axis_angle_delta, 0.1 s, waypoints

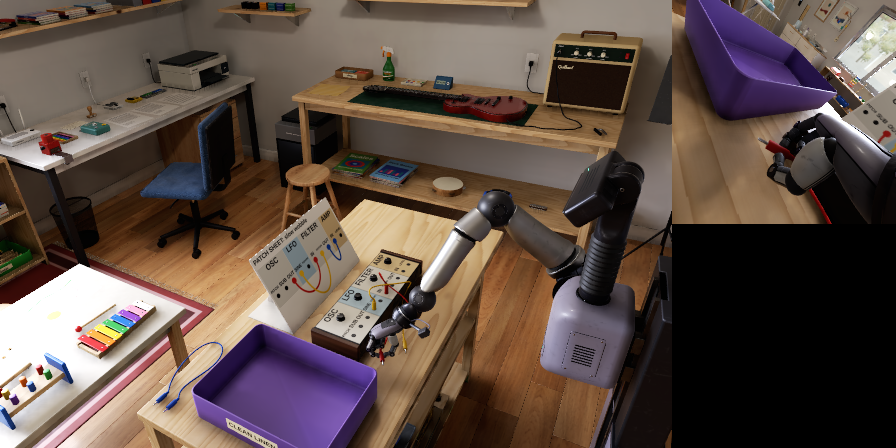R 510 106 42, -1 24 -97, 90 42 9, 1, tips 15 28 90, 16 46 91, 5 38 52, -8 36 47. Base. Camera 143 1022 1068, 40 -76 -52, -90 -44 -4

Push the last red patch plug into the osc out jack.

position: 2.3 -2.3 2.7; rotation: -0.55 -0.82 0.12 19.5; gripper: 0.0; thumb: 0.1 1.1 -0.5; index: 0.1 -1.1 -0.6; middle: 0.0 -0.1 0.0; ring: 0.0 0.0 0.0
